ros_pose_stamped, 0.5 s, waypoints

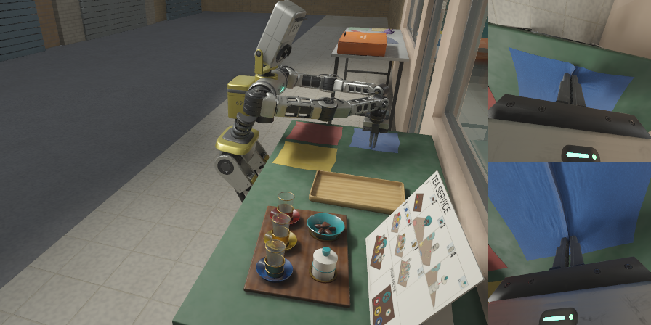R 540 80 13, 0 0 -100, 100 -4 0, 5. L 548 269 13, 0 0 -100, 100 -4 0, 2. Base. Camera 442 -1671 755, -26 85 -45, 96 29 0
right_pose: {position: {x: 0.5401, y: 0.0802, z: 0.0131}, orientation: {x: -0.719, y: -0.694, z: 0.001, w: 0.001}}
right_gripper: {position: 0.0054}
left_pose: {position: {x: 0.5478, y: 0.2686, z: 0.0131}, orientation: {x: 0.722, y: 0.691, z: 0.000, w: 0.001}}
left_gripper: {position: 0.0018}
base: {forward: 0.0000, left: 0.0000, turn_left: 0.000}

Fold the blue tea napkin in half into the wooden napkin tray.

right_pose: {position: {x: 0.5420, y: 0.0797, z: 0.0191}, orientation: {x: -0.722, y: -0.692, z: 0.001, w: 0.000}}
right_gripper: {position: 0.0004}
left_pose: {position: {x: 0.5492, y: 0.2686, z: 0.0191}, orientation: {x: 0.722, y: 0.692, z: 0.000, w: 0.001}}
left_gripper: {position: 0.0000}
